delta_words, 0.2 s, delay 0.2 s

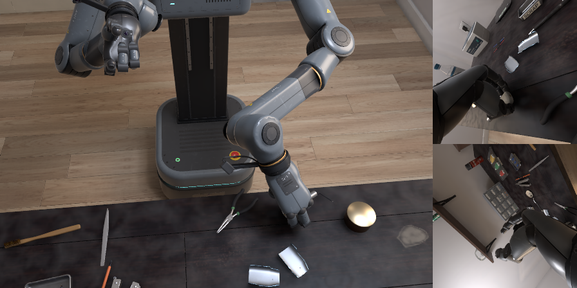R -169 424 533, 28 -61 -74, -3 76 -65, 23, tips 16 19 124, 26 74 125, 6 44 75, -13 41 66. L 162 780 411, 22 96 15, -49 -3 87, 28, tips 17 -21 123, 25 -64 125, 6 -67 124, -14 -43 57. Camera 806, 0 79 61, 100 0 0

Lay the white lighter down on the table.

R right 0 close 1t500500499i500500500m500500500r500500499 L down 8 away 1 close 15t502483496i499509497m500506498r500500500
